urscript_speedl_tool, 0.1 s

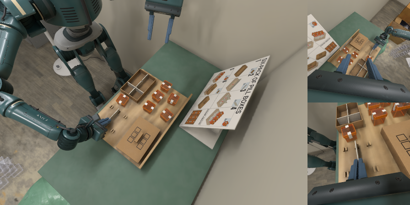R -166 700 235, 42 71 57, 81 -1 -59, 2. L 44 364 419, -11 77 -63, -98 0 17, 48. Camera 739, 7 90 44, 100 -8 0

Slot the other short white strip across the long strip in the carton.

speedl(in_tool([0.088, 0.001, -0.084, 0.00, 0.00, 0.00]), a=5) # right
rq_move(255) # right
speedl(in_tool([0.000, 0.000, 0.000, 0.00, 0.00, 0.00]), a=5) # left
rq_move(144) # left
